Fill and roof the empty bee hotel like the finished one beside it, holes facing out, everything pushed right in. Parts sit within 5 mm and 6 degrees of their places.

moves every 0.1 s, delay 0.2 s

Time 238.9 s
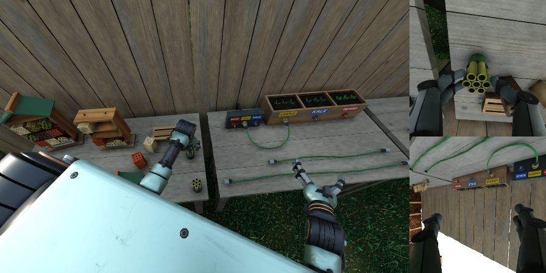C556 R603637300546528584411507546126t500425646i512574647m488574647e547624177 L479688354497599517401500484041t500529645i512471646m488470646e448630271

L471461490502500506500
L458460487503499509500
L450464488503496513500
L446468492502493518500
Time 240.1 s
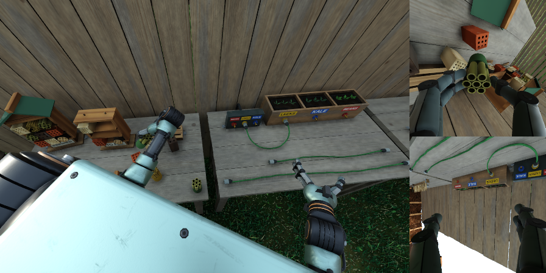C556 R603637300546528584411507546126t500425646i512574647m488574647e547624176 L427660356428569509433435464041t500529645i512471646m488471646e436628278

L474506494471530512500
L476506492471531511500
L478506490472532511500
L478506487476530510500
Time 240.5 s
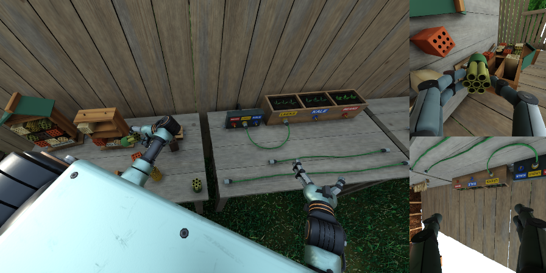C556 R603637300546528584411507546126t500425646i512574647m488574647e547624176 L413662356416553515450415517041t500529645i512471646m488471646e431628274

L474507484486526510500
L469509481495522510500
L462510479503518513500
L456510479506519517500
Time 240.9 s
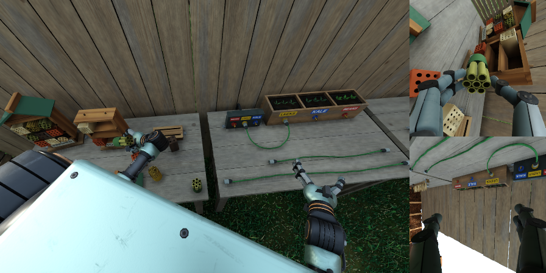C556 R603637300546528584411507546126t500425646i512574647m488574647e547624177 L403665351419547535481423561041t500529645i512471646m488471646e416625260

L460507483499522522500
L466505485491525527500
L471505487486527531500
L474506488484527532500
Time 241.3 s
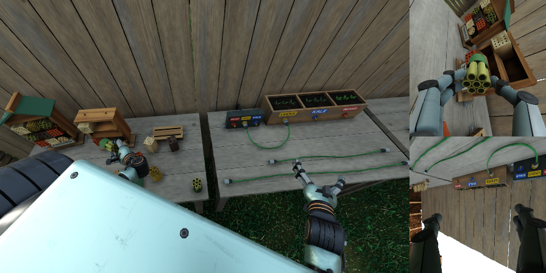C556 R603637300546527585411507546126t500425646i512574647m488574647e547624177 L386669345425527560519422560041t500529645i512471646m488471646e401616246

L473506489485526530500
L470505491486528529500
L465501495488530526500
L462498500490529522500
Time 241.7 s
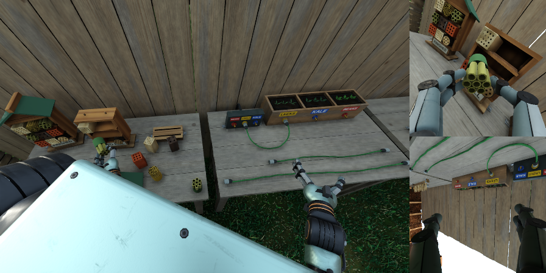C556 R603637300546527585411507546126t500425646i512574647m488574647e547624177 L374671340445512583572456554041t500529645i512471646m488471646e390606241

L467496504491525517500
L477494505493519512500
L487494504496512507500
L494496502498505504500
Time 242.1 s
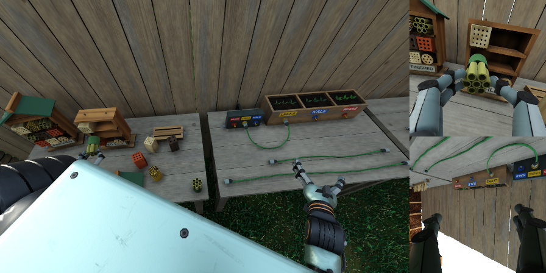C556 R604637300546527585411507546126t500425646i512574647m488574647e548624177 L360672340480514597597492521041t500529645i512471646m488471646e381594246

hold
hold
L501499499500500500500
hold
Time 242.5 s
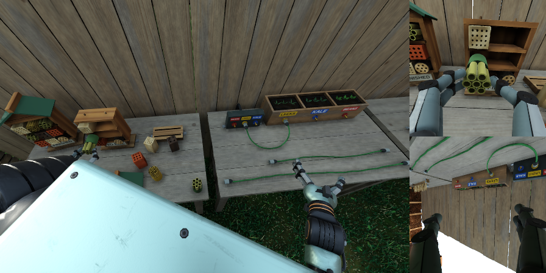C556 R603637300546528584411507546126t500425646i512574647m488574647e548624177 L356671341490517598599500510041t500529645i512471646m488471646e378591249

hold
L503498501501500499500
L504497503502499498500
L503498507502499498500
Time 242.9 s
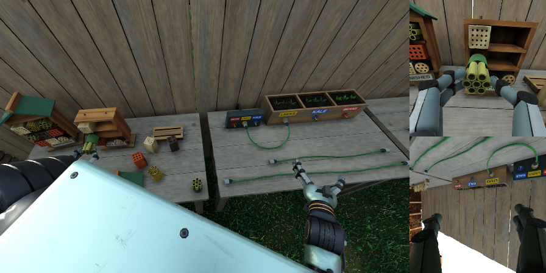C556 R603637300546527584411507546126t500425646i512574647m488574647e548624177 L356671341490517598599500510041t500529645i512471646m488471646e378591249

L501498511
L500498513
L499499513
L499499515
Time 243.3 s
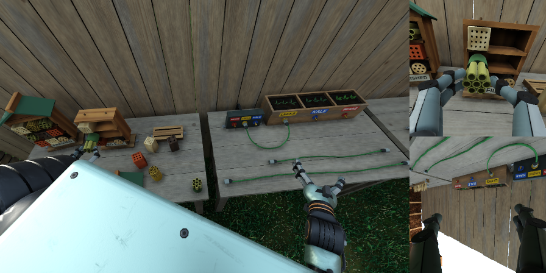C556 R603637300546527584411507546126t500425646i512574647m488574647e547624177 L356670344489515598599497511041t500529645i512471646m488471646e379593250

L498499518
L497499521
L496499522
L497499522
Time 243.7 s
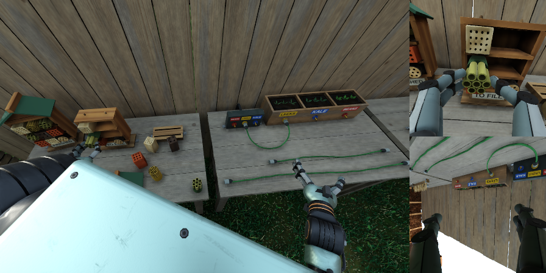C556 R603637300546528584411507546126t500425646i512574647m488574647e548624177 L355670351490515598599498511041t500529645i512471646m488471646e380595254

L499500520
L500500516
L500499511
L500499505
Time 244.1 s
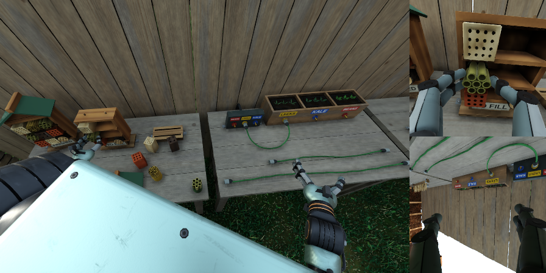C556 R603637300546528584411507546126t500425646i512574647m488574647e547624177 L354671361490515598599497511041t500529645i512471646m488471646e383599260

hold
hold
hold
Lt500488497i500510498m500510498
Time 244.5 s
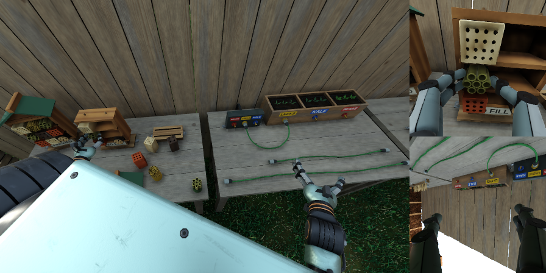C556 R603637300546527585411507546126t500425646i512574647m488574647e547624177 L353671364489515598599497511041t500529645i512471646m488471646e384601262

L500499502499500500500t500500501i500501500m500501500
Lt500502500i500499500m500499500
Lt500502500i500497500m500497500
L501499501t500503499i500496500m500496500
L502498499t500505499i500493500m500494500
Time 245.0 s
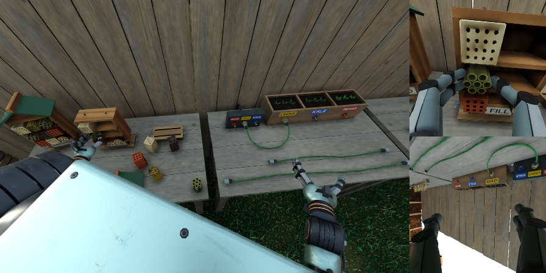C556 R603637300546527585411507546126t500425646i512574647m488574647e547624177 L353671364489516598599497511044t500531646i512470646m488470646e384600262

L502499493t500505500i500492501
L502499486501501500500i500493500
L503499478t500506501i500493500m500494500
L504498474501500499500i500496500
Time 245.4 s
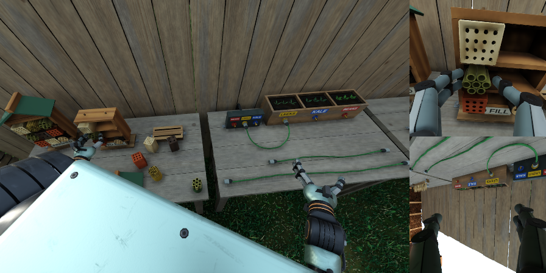C556 R603637300546528584411507546126t500425646i512574647m488574647e547624177 L354671363489516598599497511054t500536645i512465646m488465646e383599261

L504496475500496494500
L505495479500492487500t500502500
L507496487500488478500
L508497494501484470500
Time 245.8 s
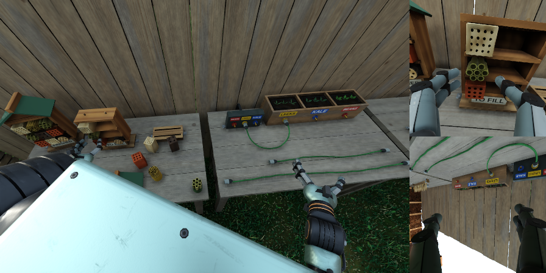C556 R603637300546527584411507546126t500425646i512574647m488574647e548624177 L355670353488516598599493513064t500541646i512459646m488460646e380595255

L510498498502482464500
L511500499504482462500
L511500499506482463500
L510499499508482464500
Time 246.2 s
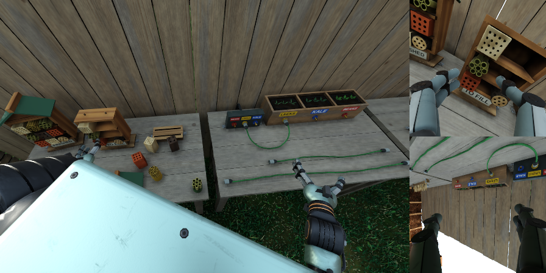C556 R603637300546527584411507546126t500425646i512574647m488574647e547624177 L358670350475523594582454533065t500542646i512459647m488459646e376588253

L510498500509481463500
L511498501510481464500
L512498502511481464500
L515498503511480465500
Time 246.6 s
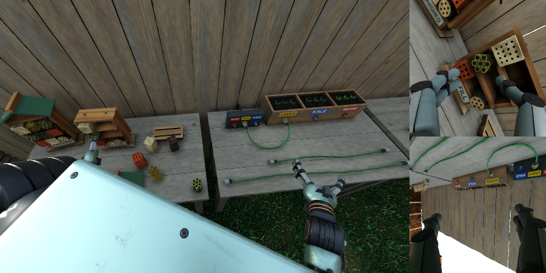C556 R603637300546527584411507546126t500425646i512574647m488574647e547624177 L362670350465531588533416542066t500542646i512459647m488459646e375586255

L527497505505483468500
L539496507499488474500
L546498509493492480500
L547500511488494483500
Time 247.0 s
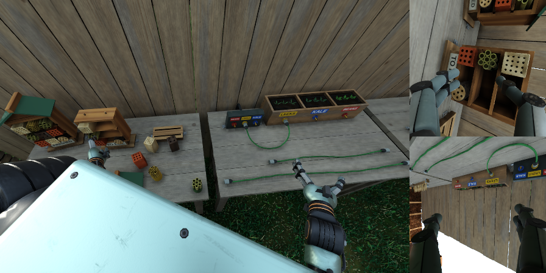C556 R603637300546527584411507546126t500425646i512574647m488574647e547624177 L369670351459540582475409532066t500542646i512459647m488459646e374584258

L541501511489490480500
L536502510491484475500
L533504509493480471500
L532504508493478469500
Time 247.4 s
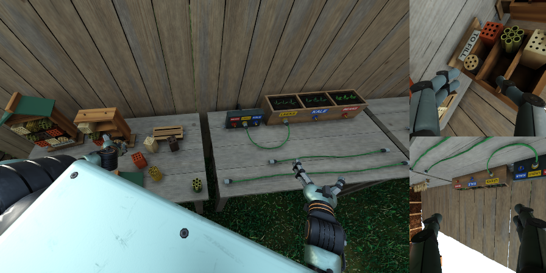C556 R603637300546528584411507546126t500425646i512574647m488574647e547624177 L388670355464562570445425537066t500542646i512459647m488459646e374582266

L533504506491481469500
L534505504490488471500
L534507502492497473500
L531506500496505478500
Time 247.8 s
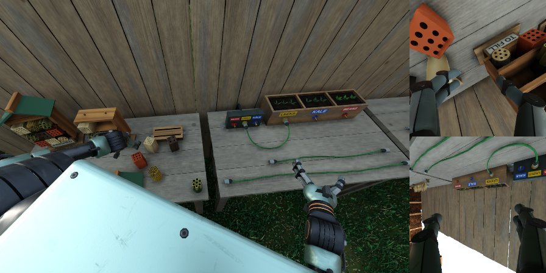C556 R603637300546528584411507546126t500425646i512574647m488574647e547624177 L403673358478582552410462522066t500542646i512459647m488459646e375584273

L523504499501507484500
L516503499503505489500
L509502499503503494500
L505501499502502497500
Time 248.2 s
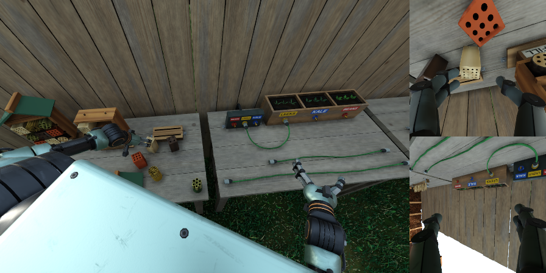C556 R603637300546528584411507546126t500425646i512574647m488574647e547624177 L416676359507589546404495526066t500542646i512459647m488459646e375583275

hold
L501499499
hold
hold
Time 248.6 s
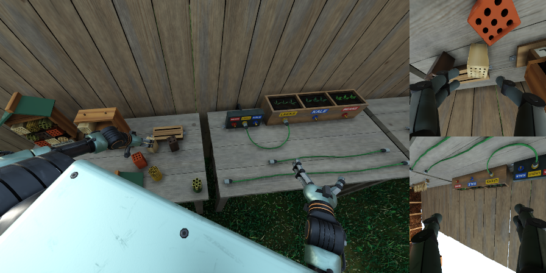C556 R603637300546528584411507546126t500425646i512574647m488574647e547624177 L419677359514587548404500529066t500542646i512459647m488459646e376584274

hold
hold
L501498498
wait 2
L501499499
